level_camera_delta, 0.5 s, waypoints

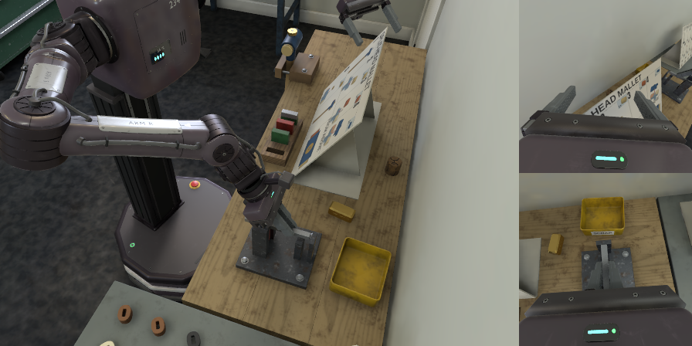R 65 765 506, 54 82 -18, -33 1 -94, 11. L 303 568 965, 42 45 -79, -89 4 -46, 110. Base. Camera 878, 0 75 66, 100 0 0

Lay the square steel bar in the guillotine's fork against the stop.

R502522500500500500489 L500500500500500500500 B500500500
